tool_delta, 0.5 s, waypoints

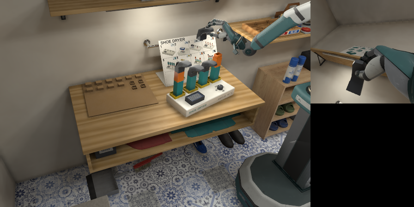R 295 523 1304, -92 21 33, -14 -97 22, 20, tips 15 29 124, 25 64 125, 6 65 125. Base. Camera 1751, 1 62 78, 100 -1 0

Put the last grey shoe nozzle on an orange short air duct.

R500500500500500500485t503530488i496484495m499485494 B374500503
